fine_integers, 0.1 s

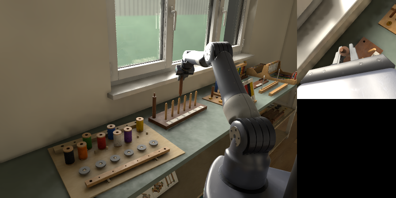R 483 -648 227, 35 -54 -77, -84 -54 0, 21. Base. Camera 120 703 649, 37 -85 -38, -91 -41 1
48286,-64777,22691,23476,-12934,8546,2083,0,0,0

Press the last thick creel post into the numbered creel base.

47280,-66687,19171,23173,-13184,8442,0,-22,-16,0
